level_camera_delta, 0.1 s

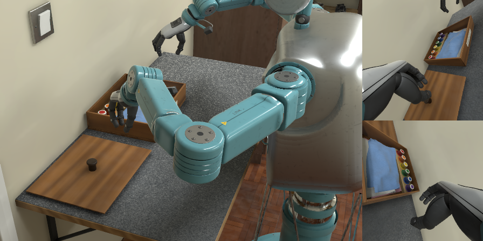R -36 693 1582, -12 96 26, -97 -7 -22, 50, tips 15 14 124, 22 79 125, 4 79 126. L -149 692 1088, -10 99 4, 60 9 -79, 18, tips 15 -31 124, 21 -64 125, 4 -64 125. Base. Camera 845, 1 53 85, 100 -1 0

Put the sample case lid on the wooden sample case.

R531496517492499499501t500500500i500500500m500500500 L500500500500500500501t500501500i500500500 B500500500
